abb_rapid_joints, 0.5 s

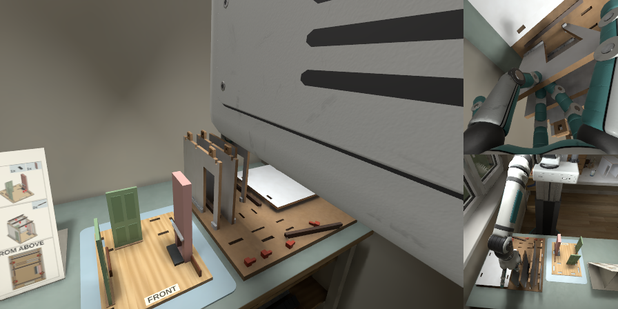R joints 10 73 54 0 53 -103, 749 -116 224, 0 0 -100, -7 100 0, 5, tips 0 -11 146, 104 -34 136, 6 8 146, -6 8 146, -102 -33 138. Torso joints 934. Base. Camera 58 258 469, 82 -45 -36, -46 -89 5
MoveAbsJ [9.6,72.7,54.2,0.0,52.9,-103.5], vmax, fine, tool0;
g_MoveTo 4.5;
Set_thumb [0.0,-10.6,146.0];
Set_index [104.0,-34.1,136.2];
Set_middle [5.8,8.2,146.4];
Set_ring [-5.9,8.3,146.3];
Set_little [-102.3,-33.0,138.1];
Set_torso [933.6];
Set_base [0.0,0.0,0.0];

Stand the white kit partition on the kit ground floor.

MoveAbsJ [9.7,71.6,54.9,0.0,53.2,-103.5], vmax, fine, tool0;
g_MoveTo 10.7;
Set_thumb [0.0,14.6,127.3];
Set_index [91.6,-30.3,144.0];
Set_middle [-8.0,-11.3,130.1];
Set_ring [6.7,-9.9,130.7];
Set_little [-97.3,-31.4,141.6];
